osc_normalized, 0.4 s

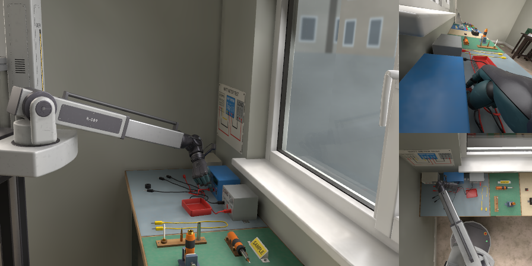R 651 409 36, 47 -3 -88, -4 -100 1, 0, tips 8 54 116, 15 72 123, 5 33 71, -8 29 64, -17 31 57. Base. Camera 767 -1365 678, -10 97 -22, 99 11 4

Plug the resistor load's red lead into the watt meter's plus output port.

[-0.029, -0.020, -0.006, 0.000, -0.010, 0.026, 1.00, 0.000, 0.000, 0.000, 0.000, 0.000, 0.000, 0.000, 0.000, 0.000, 0.000, 0.000, 0.000, 0.000, 0.000, 0.000, 0.000, 0.000, 0.000]
